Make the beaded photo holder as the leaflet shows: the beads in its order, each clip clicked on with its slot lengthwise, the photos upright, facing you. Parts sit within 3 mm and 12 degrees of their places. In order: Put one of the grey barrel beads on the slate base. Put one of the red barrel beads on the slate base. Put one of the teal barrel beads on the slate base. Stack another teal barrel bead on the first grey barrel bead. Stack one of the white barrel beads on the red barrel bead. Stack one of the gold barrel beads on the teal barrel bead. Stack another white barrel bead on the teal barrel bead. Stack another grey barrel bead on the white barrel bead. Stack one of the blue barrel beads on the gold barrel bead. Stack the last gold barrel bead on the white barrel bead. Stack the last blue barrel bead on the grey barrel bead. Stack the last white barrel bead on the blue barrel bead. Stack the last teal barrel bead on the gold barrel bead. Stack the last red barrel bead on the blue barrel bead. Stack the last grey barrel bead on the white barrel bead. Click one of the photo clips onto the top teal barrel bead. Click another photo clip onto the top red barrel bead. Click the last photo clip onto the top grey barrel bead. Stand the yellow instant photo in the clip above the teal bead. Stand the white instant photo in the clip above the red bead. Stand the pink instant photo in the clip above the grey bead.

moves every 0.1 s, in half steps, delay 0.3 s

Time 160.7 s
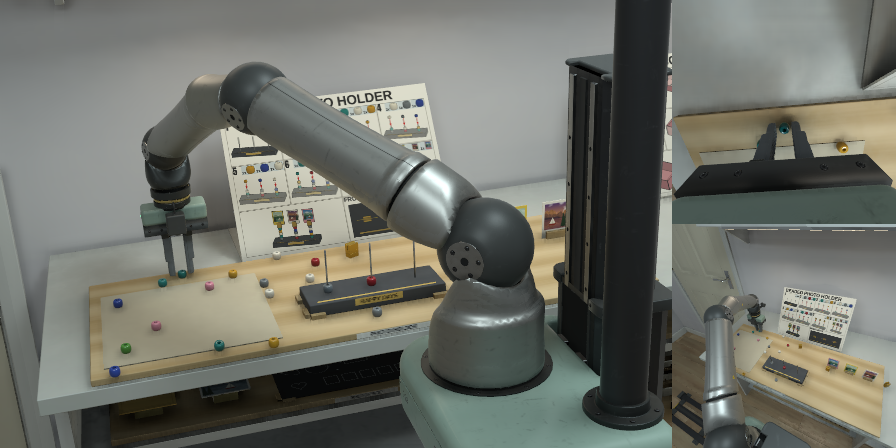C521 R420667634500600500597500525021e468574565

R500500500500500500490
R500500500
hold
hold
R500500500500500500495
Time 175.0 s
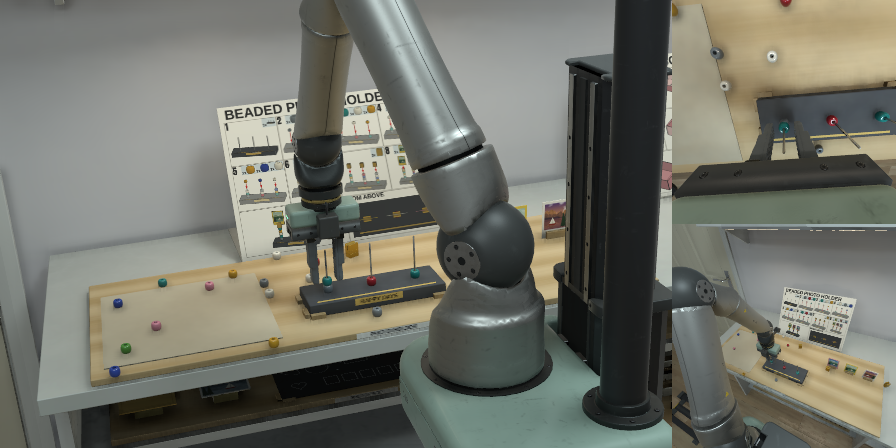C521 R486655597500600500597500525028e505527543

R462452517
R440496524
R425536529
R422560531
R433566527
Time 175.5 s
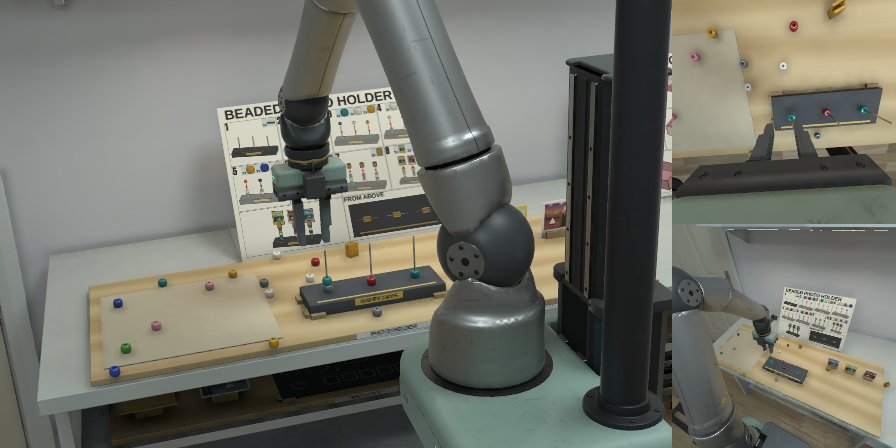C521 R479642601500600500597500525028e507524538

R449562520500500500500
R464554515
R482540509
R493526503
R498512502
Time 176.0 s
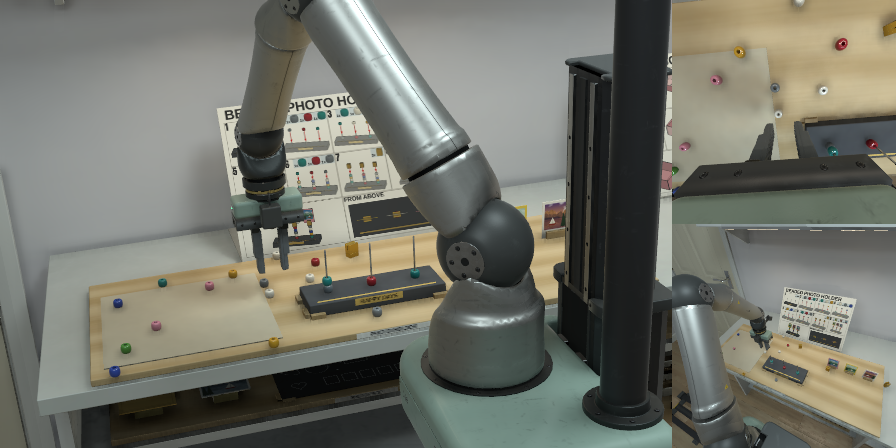C521 R462658607501600500597500525028e491537549

hold
hold
hold
R500512500
R500526500500500500493
R500530500
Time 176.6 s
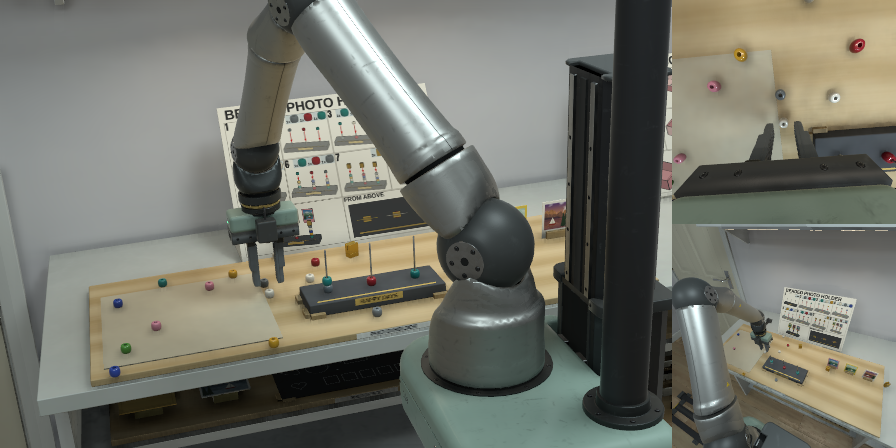C521 R461662608500600500597500525028e489539550

R500524500
R500514500
R500504500
hold
R500500500500500500490
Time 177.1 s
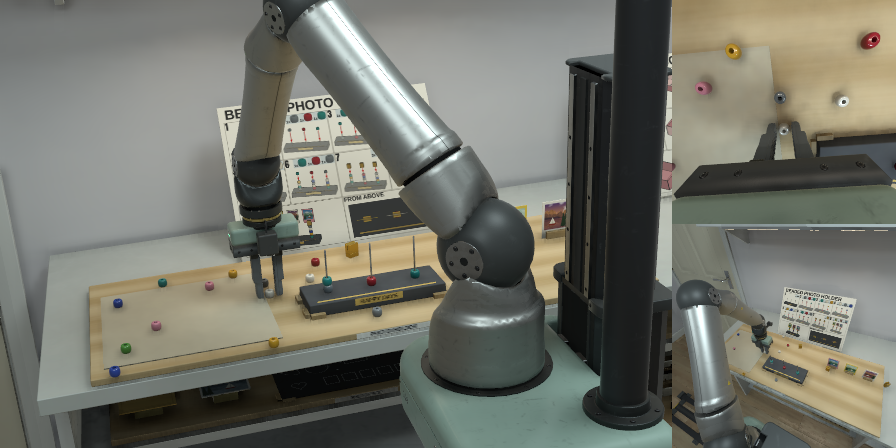C521 R461668608500600500597500525021e487542553

hold
hold
hold
hold
R500500500500500500495
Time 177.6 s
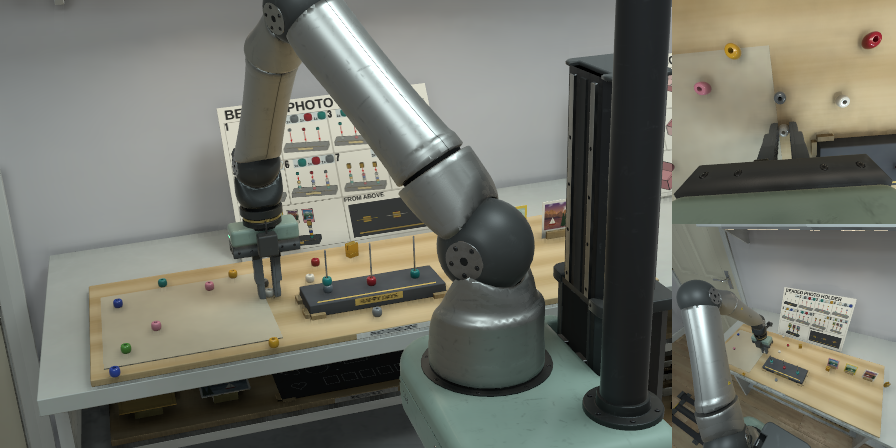C521 R461668607500600500597500525015e487542553

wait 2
R502488500
R506472499
R525454497
R548442494
R569438492
R582442490
R588446489
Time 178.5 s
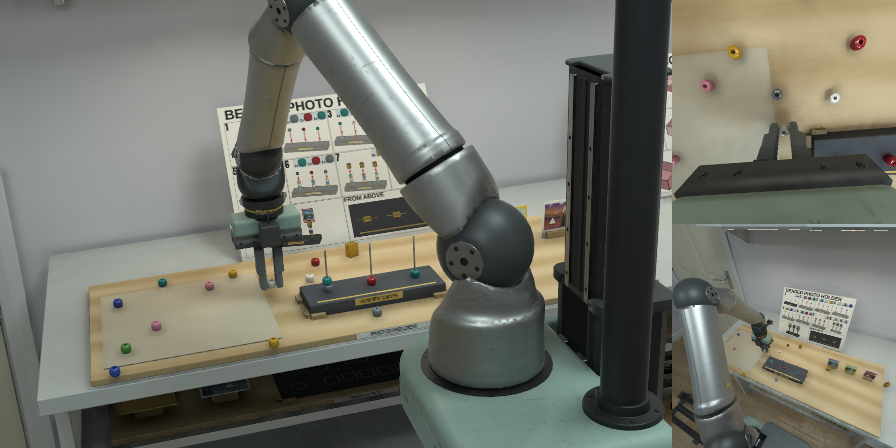C521 R465660607500600500597500525015e493535549

R590448488
R588452489
R584458491
R573472493
R561486492
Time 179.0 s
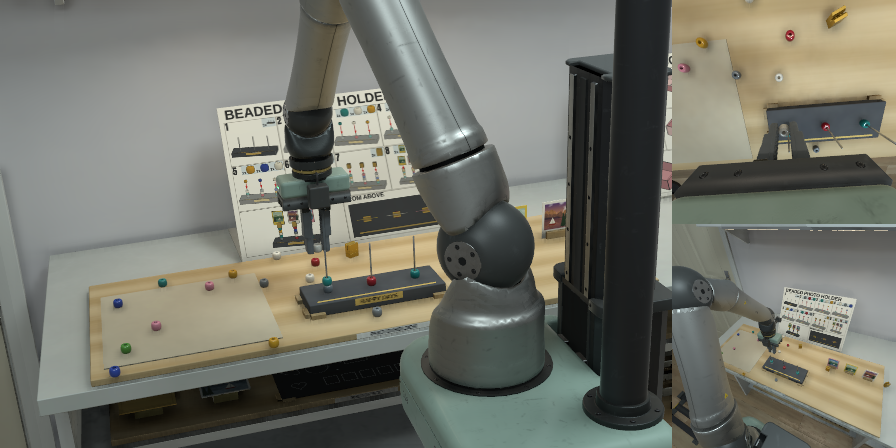C521 R488645604500600500597500525015e511524540

R538500495
R519510498
R506510499
hold
hold
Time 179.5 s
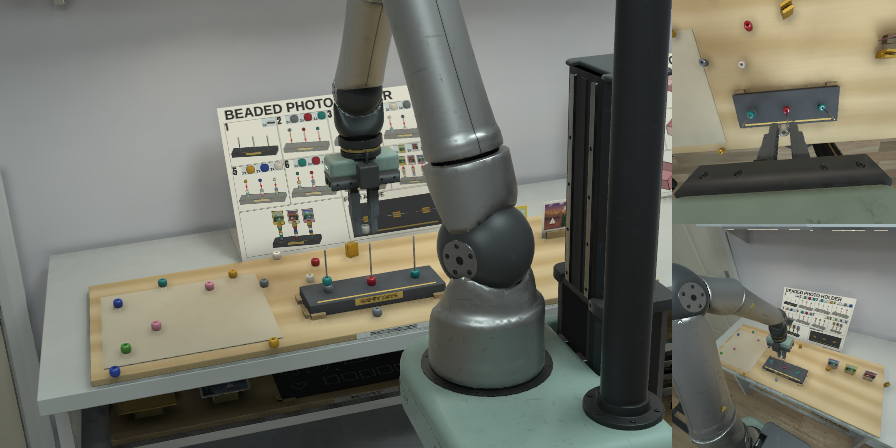C521 R504640602500600500597500525015e518521537

R500500500
hold
R500508500
R500516500
R500522500
R502526500
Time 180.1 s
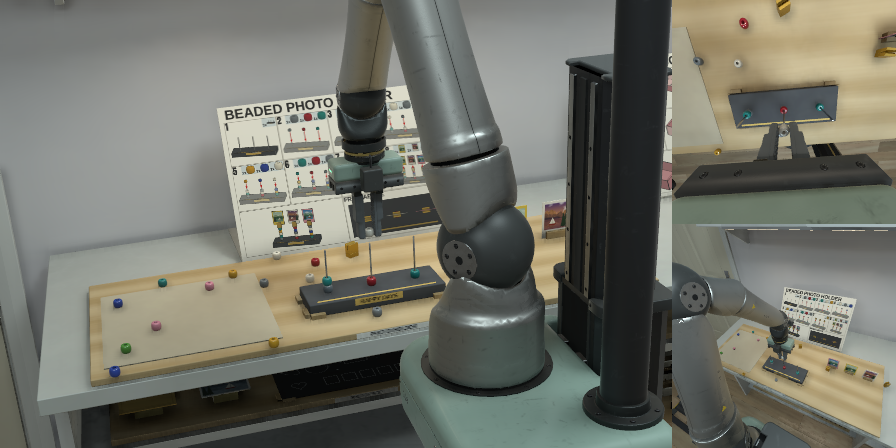C521 R505642602500600500597500525015e518521538

R500536500
R500548500
R500552500
R500550500
R500536500
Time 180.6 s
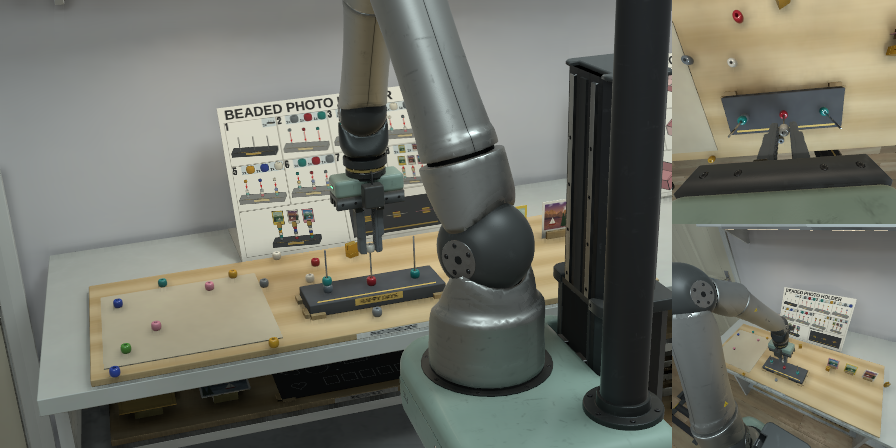C521 R505651602500600500597500525015e513524543

R500522500
R500510500
hold
hold
hold
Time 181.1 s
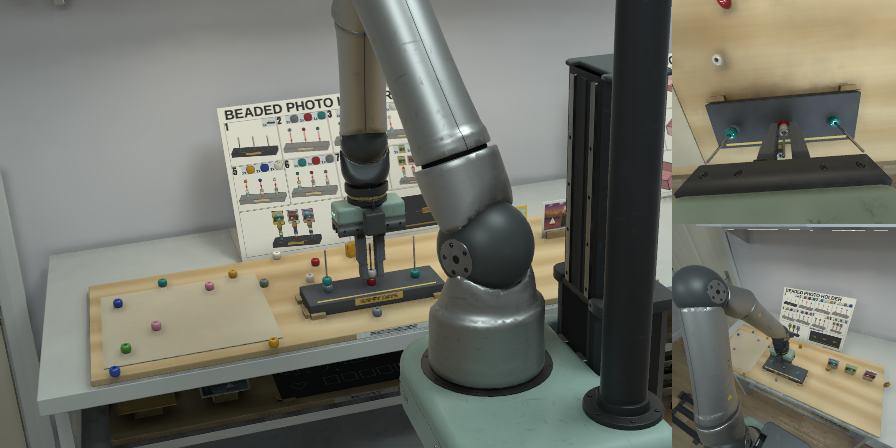C521 R505659602500600500597500525015e510527549

R500500500500500500513
hold
hold
hold
R500498500
R500486500
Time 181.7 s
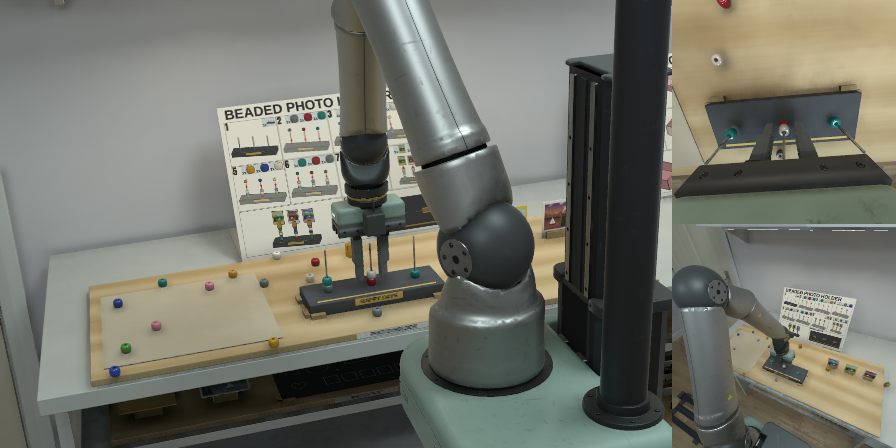C521 R505659602500600500597500525028e510527549

R500468500
R500442500
R498424502
R482428507
R464446515
R437474530
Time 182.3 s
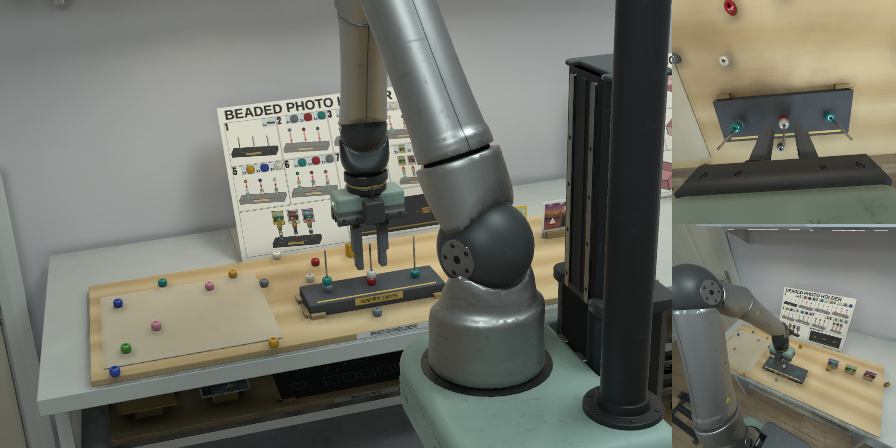C521 R504650602500600500597500525028e515523541

R414500540
R404518541
R404522541
R404526541
R404530541
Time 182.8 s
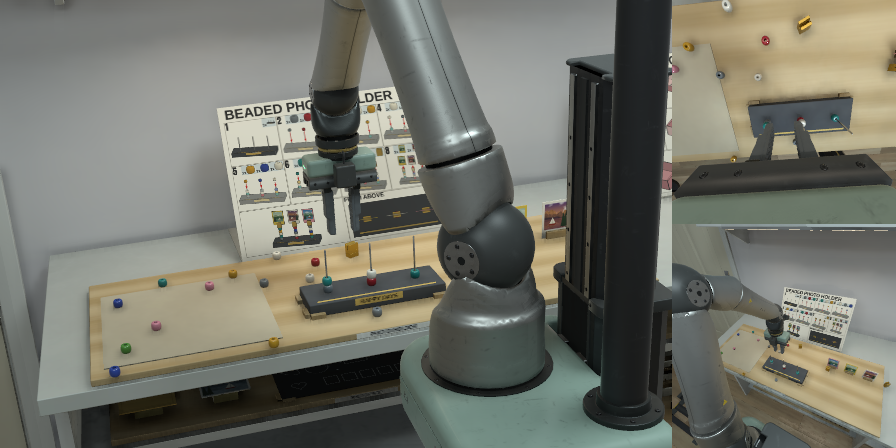C521 R489641609500600500597500525028e507526543

R406532540
R408534540
R410536541
R415536538
R432536531
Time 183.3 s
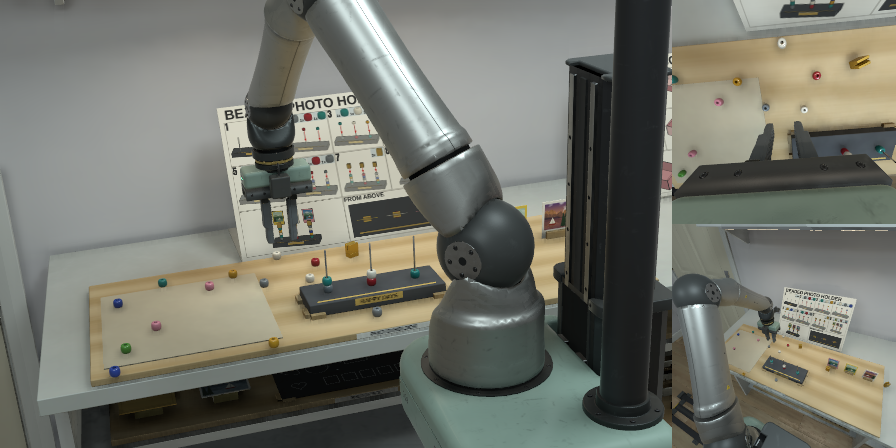C521 R463649621501600499597500525028e490540554

R453536521
R473530513
R489522506
R498512502
hold
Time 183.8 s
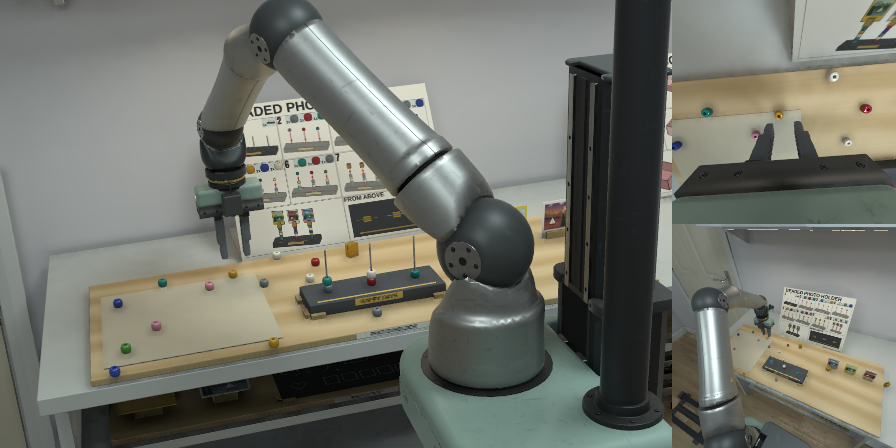C521 R444659629501600499597500525028e480554561

hold
hold
R502512500
R502526500500500500493
R500530500
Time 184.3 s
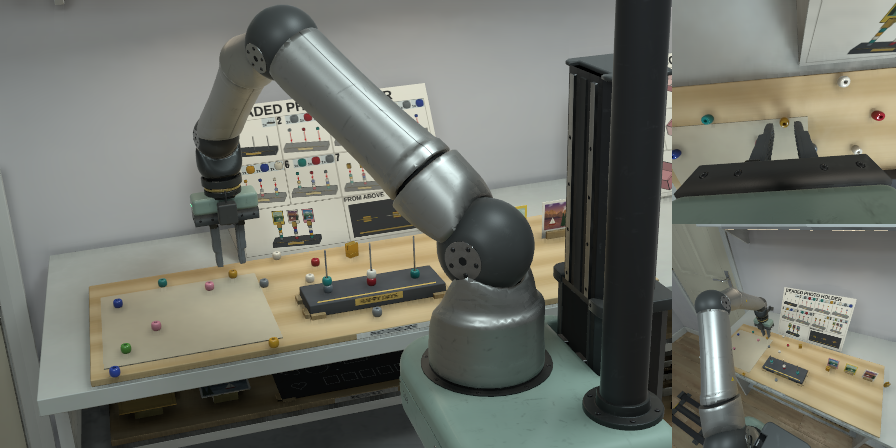C521 R443661629500600500597500525028e479554562

R500526500
R500514500
hold
hold
R500500500500500500490
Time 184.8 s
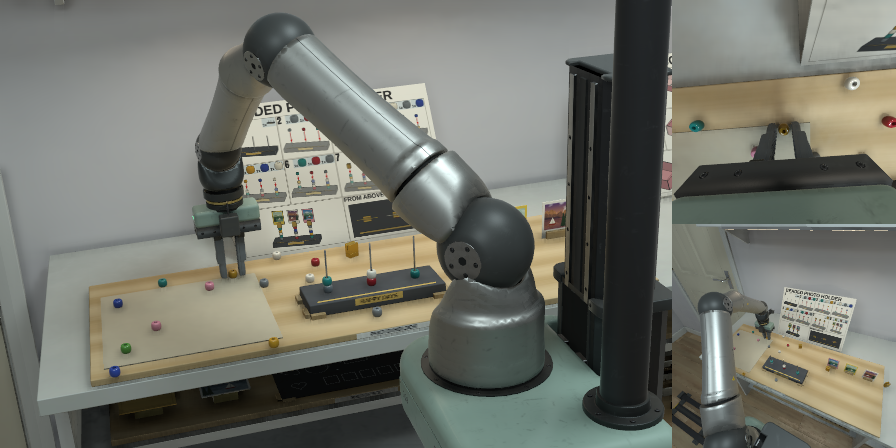C521 R444667629500600500597500525021e478557563

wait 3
R500500500500500500495
hold
hold
R500488498
R507472497
R530458492
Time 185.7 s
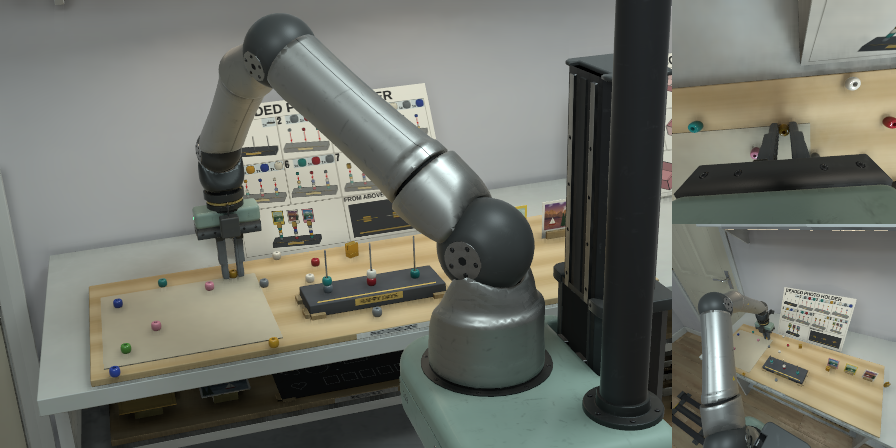C521 R444667629500600500597500525015e478557563

R556454485
R578454479
R591460476
R597464473
R597466473
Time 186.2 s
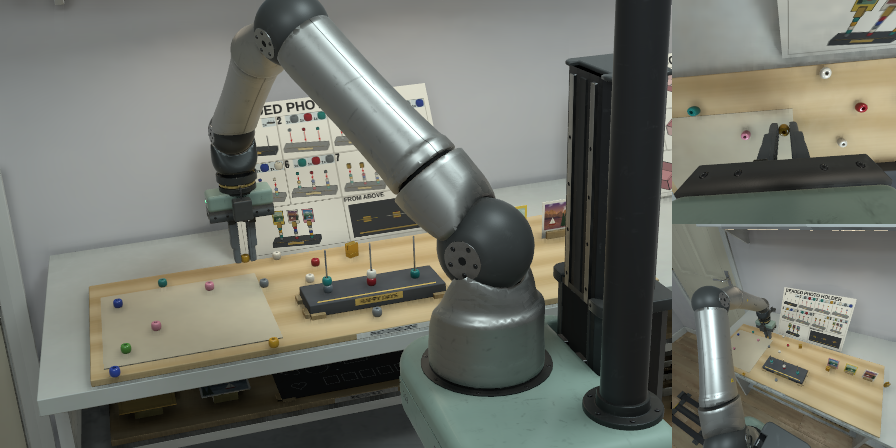C521 R455657626500600500597500525015e485546559

R597468473
R597470473
R597472473
R597472473
R599474473
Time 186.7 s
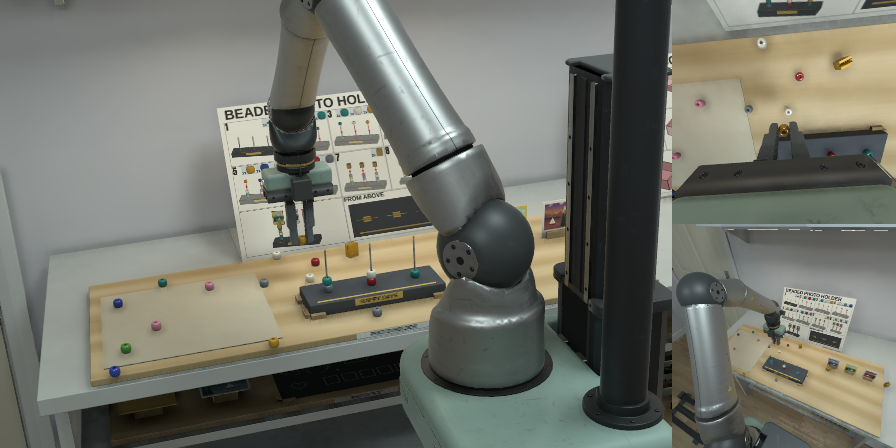C521 R481648619500600500597500525015e501532551

R597476473
R595478475
R591482474
R578490479
R560498484
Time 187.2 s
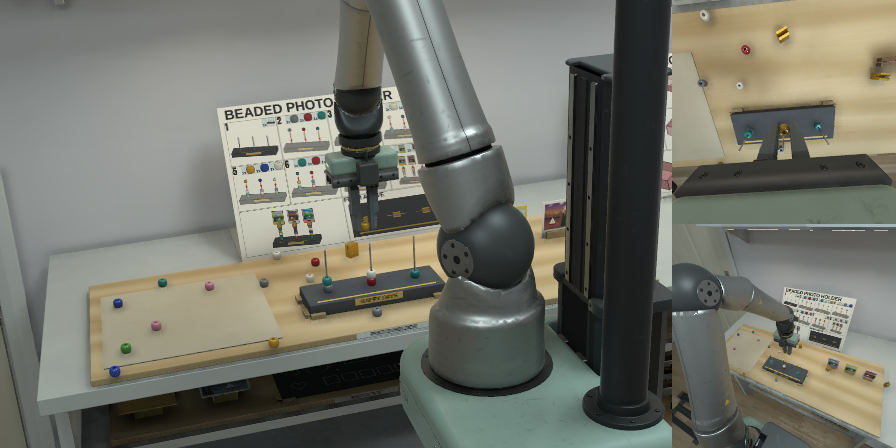C521 R508641611500600500597500525015e517523543

R537506489
R520510494
hold
R502502500
hold
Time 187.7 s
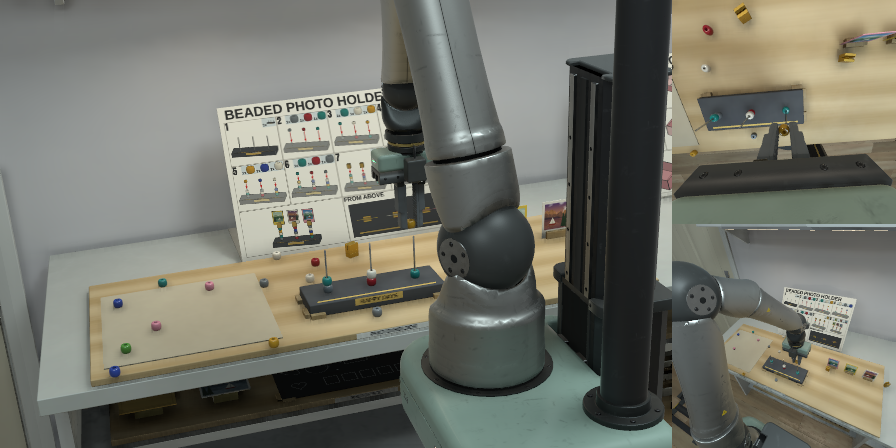C521 R522640607500600500597500525015e523521540

hold
R500510500
R500518500
R500522500
R500524500
R500536500
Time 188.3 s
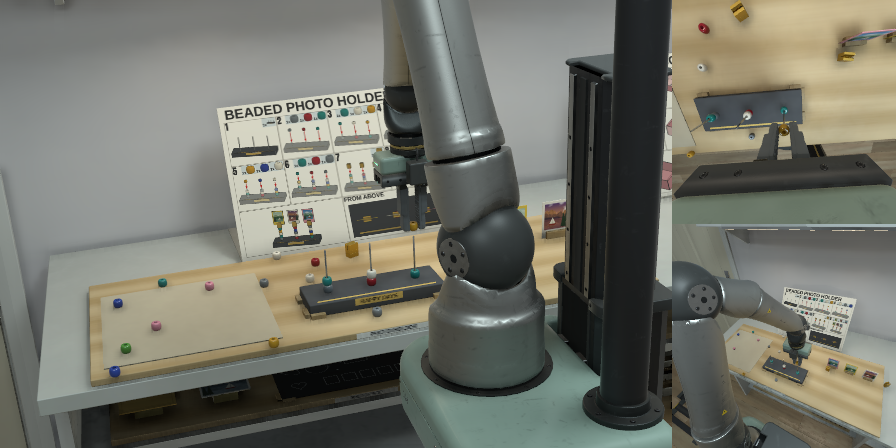C521 R523642607500600500597500525015e522521542

R500548500
R500552500
R500550500
R500536500
R500520500
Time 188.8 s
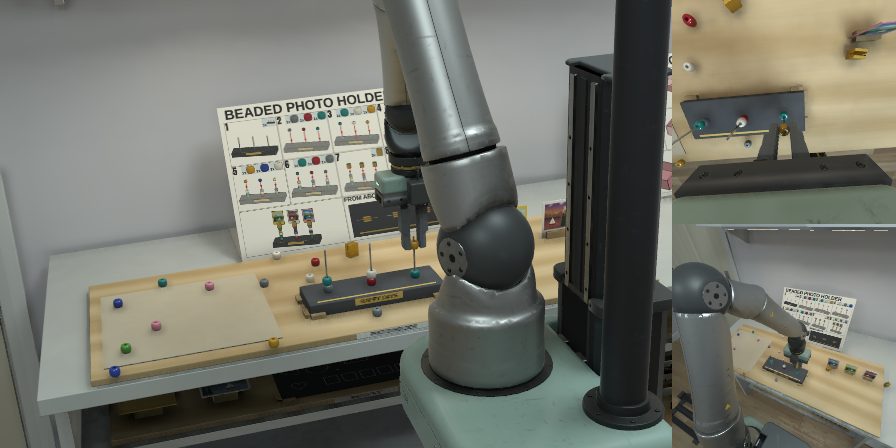C521 R523652607500600500597500525015e518525549

R500508500
hold
hold
R500500500500500500513
hold
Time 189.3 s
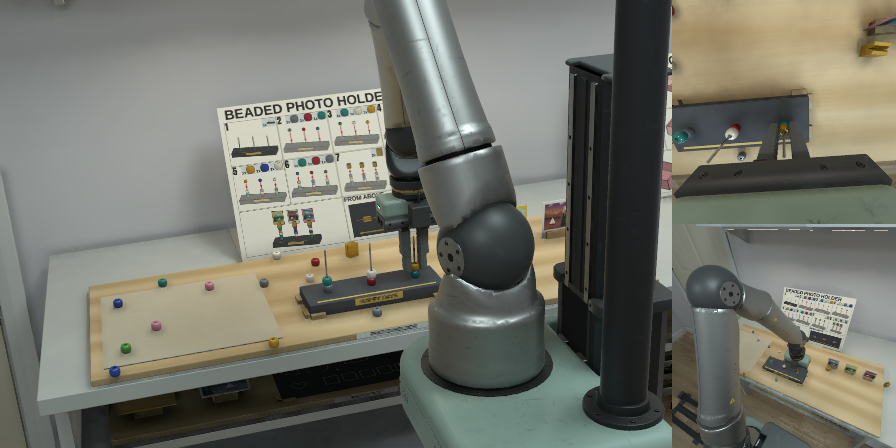C521 R523659607500600500597500525015e517527554

hold
hold
hold
R500488500
R500472500
R500448500
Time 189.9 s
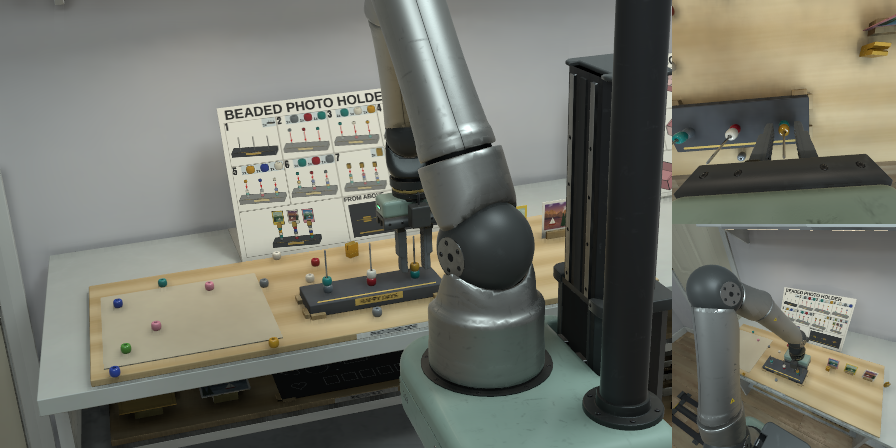C521 R523659607500600500597500525028e517527554

R498432502
R487430503
R472440508
R447470518
R424500523
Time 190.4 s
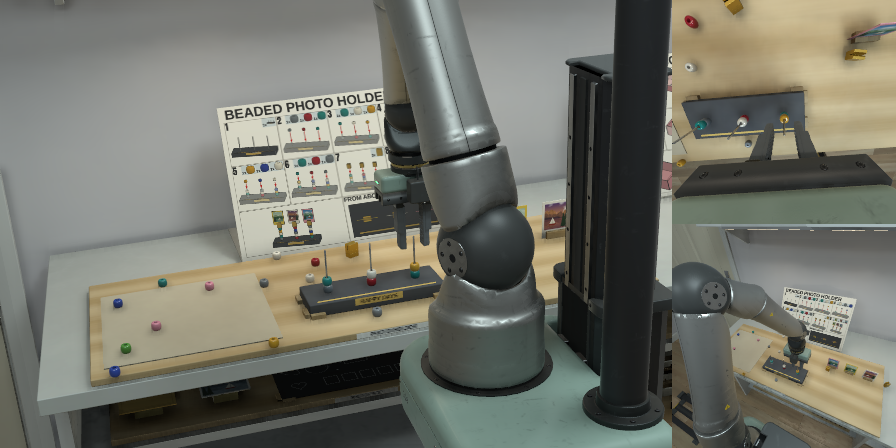C521 R522645607500600500597500525028e520522543

R411522527
R411534527
R411540527
R413542527
R418544524
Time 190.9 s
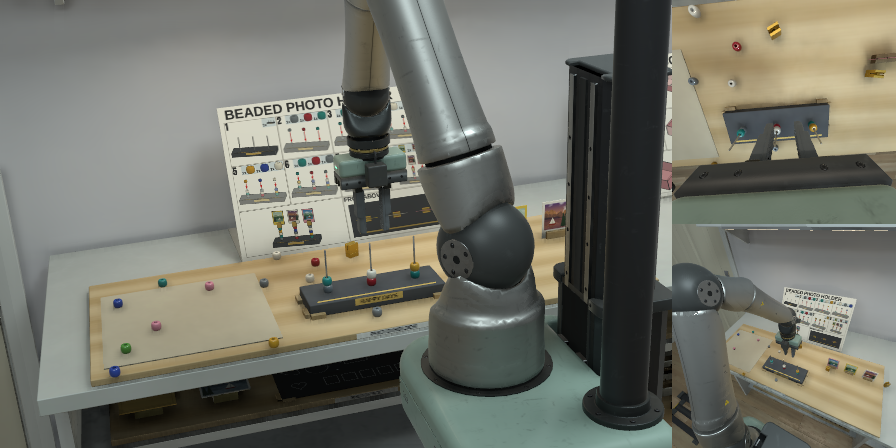C521 R502645614500600500597500525028e511526547

R426544522
R441542517
R461538512
R480530508
R493520503
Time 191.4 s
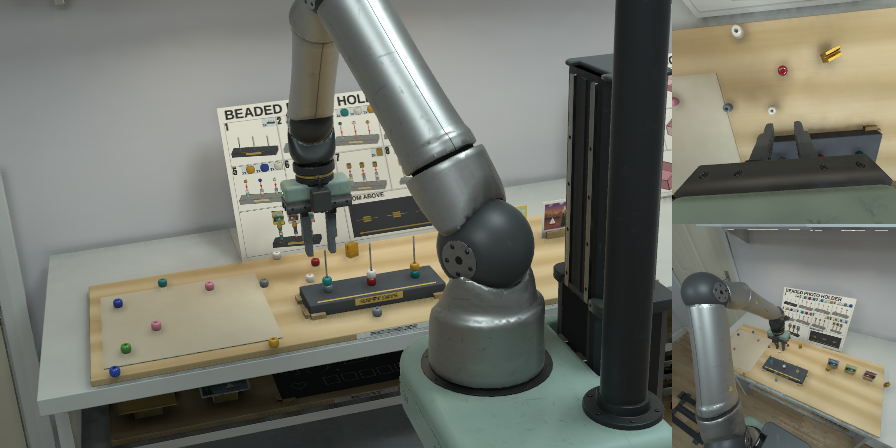C521 R481657620501600499597500525028e497537556

R498510502
hold
hold
hold
R502512500
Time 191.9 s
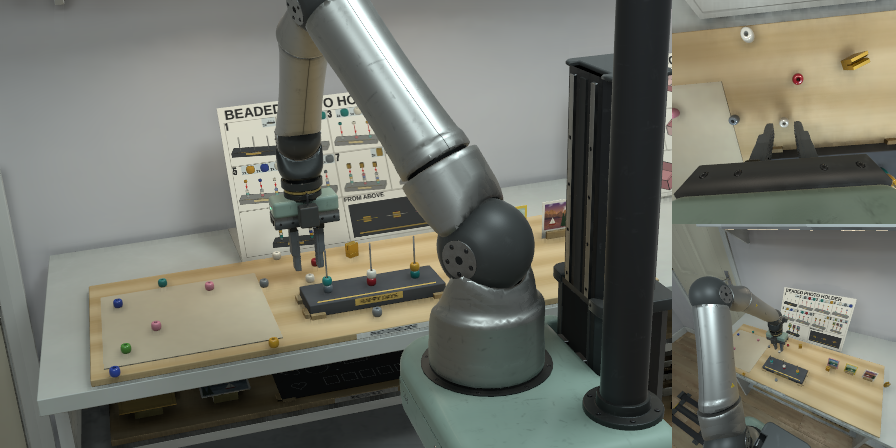C521 R478662621500600500597500525028e494540558

R502526500500500500493
R500530500
R498524500
R500514500
hold
hold
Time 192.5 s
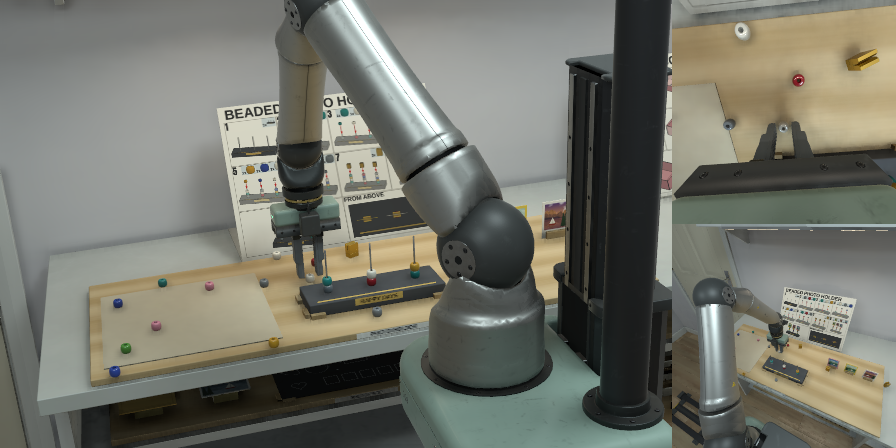C521 R478667621500600500597500525021e493542561

R500500500500500500490
hold
hold
hold
hold
